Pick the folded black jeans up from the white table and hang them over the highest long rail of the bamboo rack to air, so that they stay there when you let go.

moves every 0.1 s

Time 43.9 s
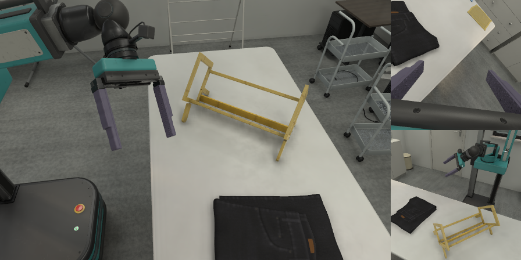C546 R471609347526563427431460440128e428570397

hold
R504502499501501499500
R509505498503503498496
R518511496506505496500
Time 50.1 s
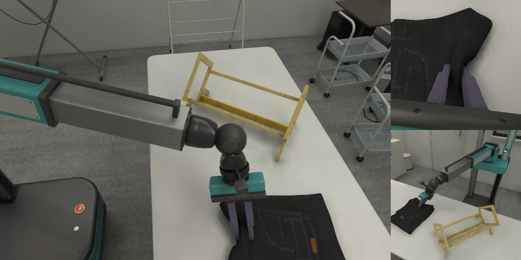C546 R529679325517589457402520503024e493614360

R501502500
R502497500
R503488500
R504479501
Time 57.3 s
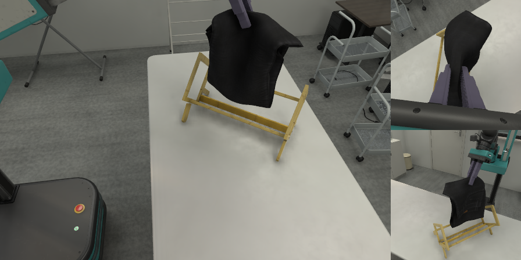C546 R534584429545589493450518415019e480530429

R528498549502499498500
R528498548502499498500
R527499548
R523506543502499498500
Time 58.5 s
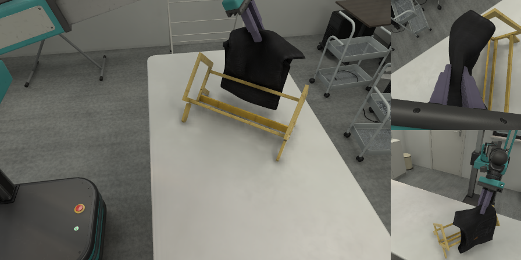C546 R548610453550587502452530418019e489554444

R482518470506500496500
R482517469506499496500
R483519470506499497500
R483521472506500497500
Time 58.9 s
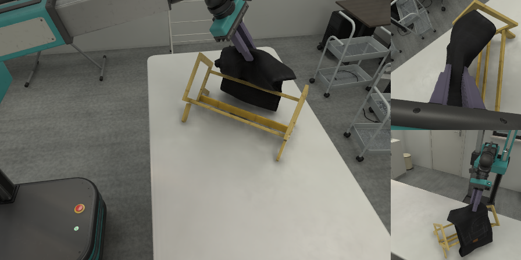C546 R541619441555583510454539420019e478564428

R484525474505501497500
R486528477504500498500
R489531480503500498500
R492534486
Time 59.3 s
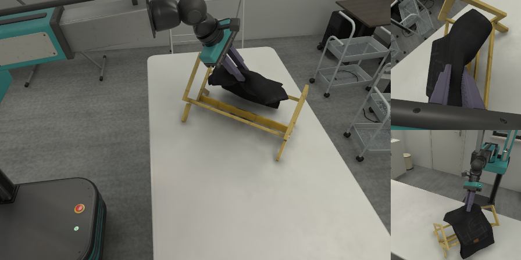C546 R535631431558580515455546423019e470576417

R495537492
R499537499499500501500
R502536503497499502500
R504534507494499503500
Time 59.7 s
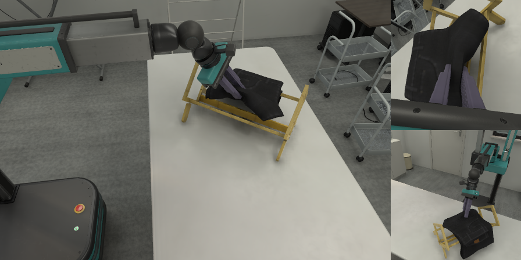C546 R535646430557581514455545423019e470590416

R505532510492500504500
R504531509490500506500
R503530506488500507500
R501526503487500507500
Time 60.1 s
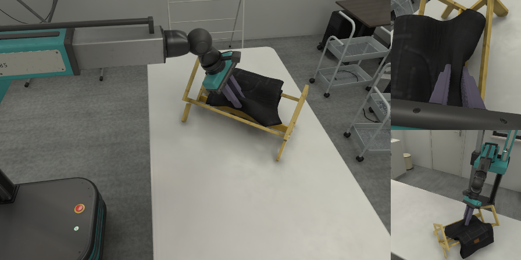C546 R537660433551586503452531418020e477598426

R500521500488500506500
R498515498491500505500
R497511496493500505500
R497508496
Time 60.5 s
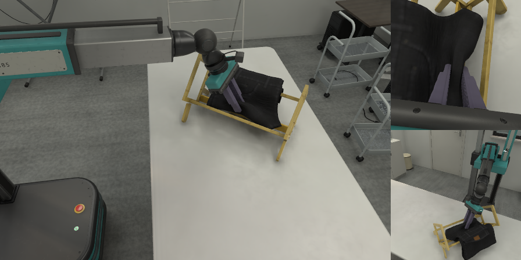C546 R537665434546588494451520415021e481601432

hold
hold
hold
hold
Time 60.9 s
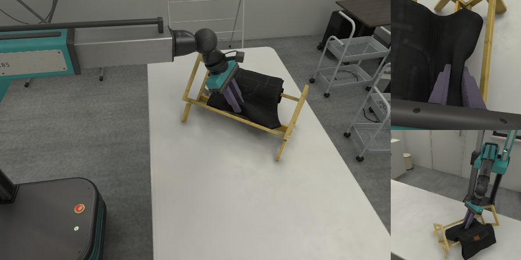C546 R537665434546589493451519415021e481601433

hold
hold
hold
hold
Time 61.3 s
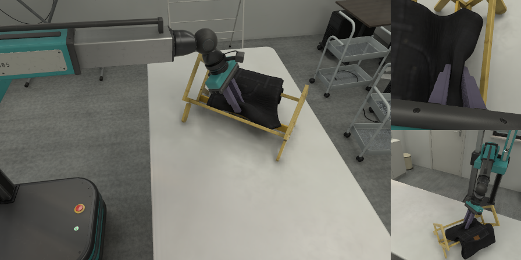C546 R537665434546589493451519415021e481601433

hold
hold
hold
hold
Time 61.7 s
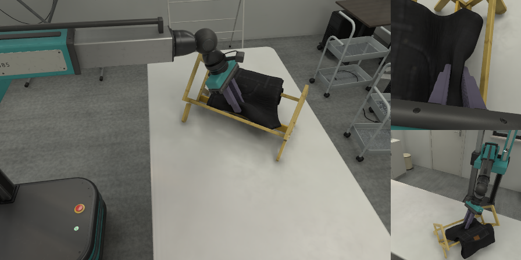C546 R537665434546589493451519415021e481601433

hold
hold
hold
hold
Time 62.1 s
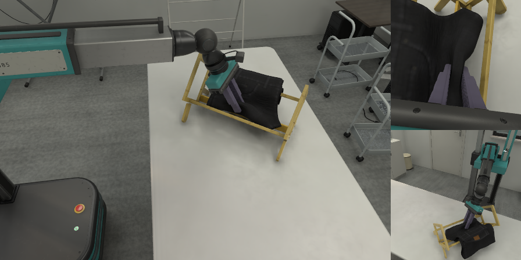C546 R537665434546589493451519415021e481601433

hold
hold
hold
hold
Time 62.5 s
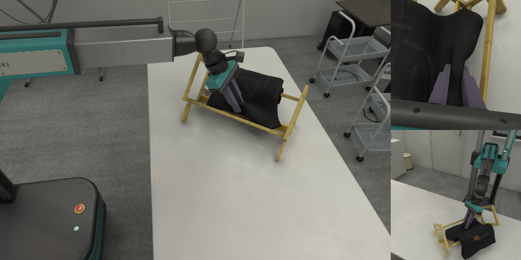C546 R537665434546589493451519415021e481601433

hold
R499503498
R499501499497500503525
R499501499
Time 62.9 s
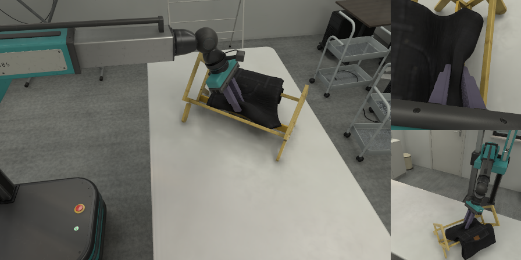C546 R537664434545589493451518415021e481600433

hold
hold
hold
R500499500499500500500
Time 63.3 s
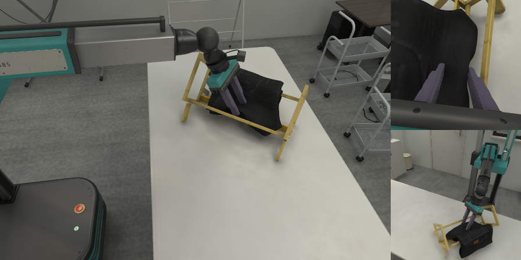C546 R537665434544590491450516415046e482601434

hold
R499495501
R498489502
R497479503
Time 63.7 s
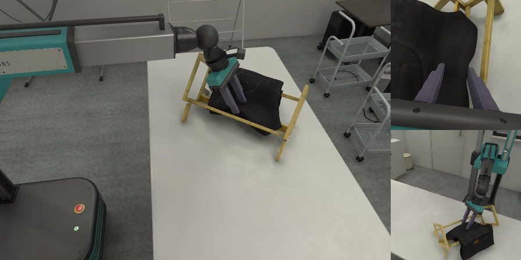C546 R536663434544589491450516415046e481599434

R496471504500500500504
R495463503
R494459499501500499516
R493454494503500499500
